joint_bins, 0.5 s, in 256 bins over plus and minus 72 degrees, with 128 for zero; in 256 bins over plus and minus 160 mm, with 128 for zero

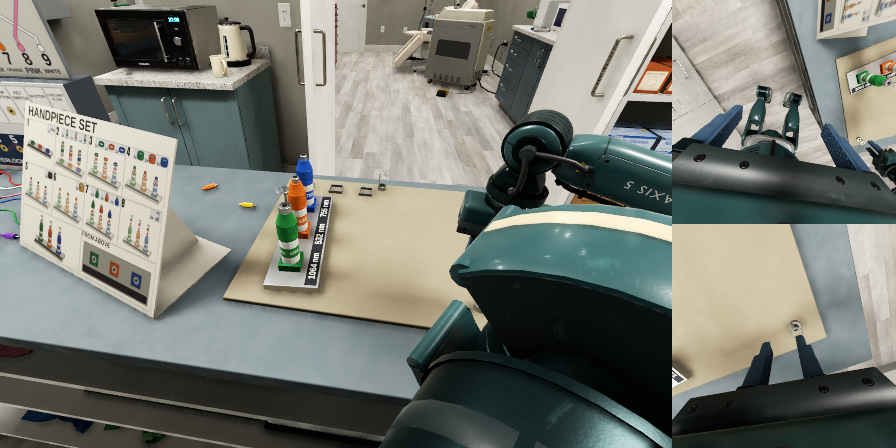R joints 95 133 -88 137 -88 96 -108, 153 -469 99, 1 0 -100, -93 -37 -1, 34. L joints 150 10 -109 80 -32 98 -117, 352 7 401, 0 0 -100, 0 -100 0, 110. Torso joints 372. Base. Head -47 38. Camera 88 -63 453, 54 -58 -62, -73 -68 0

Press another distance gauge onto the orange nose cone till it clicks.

128 136 121 128 122 123 119 78 128 128 128 128 128 128 128 255 128 128 128 128 128 128
